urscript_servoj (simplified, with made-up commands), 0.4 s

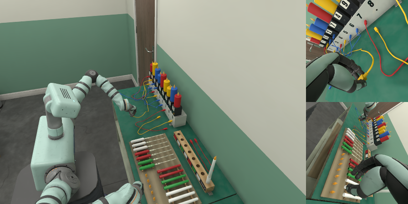R joints 50 131 -43 129 160 -46 -52, 380 -333 239, 18 -9 -98, 43 90 0, 21, tips 13 22 104, 20 56 105, 6 56 105. L joints 112 79 -120 117 81 -87 130, 505 370 99, -10 17 -98, -79 -62 -3, 8, tips 13 -28 104, 20 -48 105, 6 -49 105. Torso joints 191. Base. Camera 297 -756 1076, 25 76 -60, 95 -32 0
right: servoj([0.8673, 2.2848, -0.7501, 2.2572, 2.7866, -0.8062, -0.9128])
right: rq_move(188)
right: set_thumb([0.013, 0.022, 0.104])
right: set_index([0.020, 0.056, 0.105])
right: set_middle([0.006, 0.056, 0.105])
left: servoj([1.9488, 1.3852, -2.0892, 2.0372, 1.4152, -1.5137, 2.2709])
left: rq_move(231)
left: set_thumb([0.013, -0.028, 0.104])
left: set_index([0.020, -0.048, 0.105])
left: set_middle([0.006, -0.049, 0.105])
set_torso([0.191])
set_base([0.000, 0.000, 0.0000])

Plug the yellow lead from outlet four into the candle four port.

right: servoj([0.8666, 2.2845, -0.7495, 2.2569, 2.7858, -0.8061, -0.9123])
right: set_index([0.020, 0.057, 0.105])
left: servoj([1.9280, 1.4778, -2.0433, 2.1026, 1.2516, -1.3372, 1.9657])
left: rq_move(255)
left: set_thumb([0.014, -0.038, 0.101])
left: set_index([0.019, -0.043, 0.103])
left: set_middle([0.005, -0.045, 0.103])
